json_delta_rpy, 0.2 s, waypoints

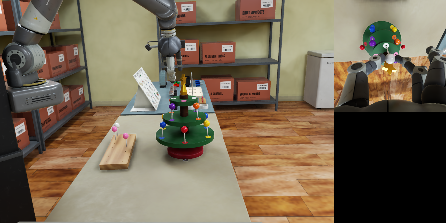R 572 -284 365, 16 9 -98, 72 67 18, 23, tips 0 -25 176, 30 100 173, 0 22 178, -30 101 173. Base. Camera -308 -1205 580, 65 71 -28, 73 -68 -4

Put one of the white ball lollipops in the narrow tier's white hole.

{"arm": {"position": {"x": 0.0, "y": 0.8, "z": -14.7}, "rotation": {"roll": -0.1, "pitch": 0.3, "yaw": 0.0}, "grip": 0.06, "thumb": {"thumb_x": 0.0, "thumb_y": 4.7, "thumb_z": -1.8}, "index": {"index_x": 0.0, "index_y": 0.6, "index_z": 0.2}, "middle": {"middle_x": 0.0, "middle_y": -8.2, "middle_z": -2.7}, "ring": {"ring_x": 0.0, "ring_y": -0.4, "ring_z": 0.2}}, "base": {"forward": -0.1, "left": 0.0, "turn_left": 0.0}}
